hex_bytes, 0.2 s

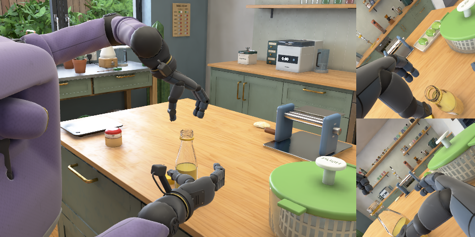R 40 347 741, -13 5 99, 99 0 13, 83, tips 17 -12 104, 26 92 106, 7 92 106. L 21 245 861, -1 100 0, -88 -1 -48, 56, tips 17 -4 106, 26 -76 106, 7 -76 106. Camera 480, 0 29 96, 100 -1 0

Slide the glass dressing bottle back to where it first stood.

8008007FE7FF80080000080080080080080080080080080081D8038027F87F3800520800800800800800800800800800
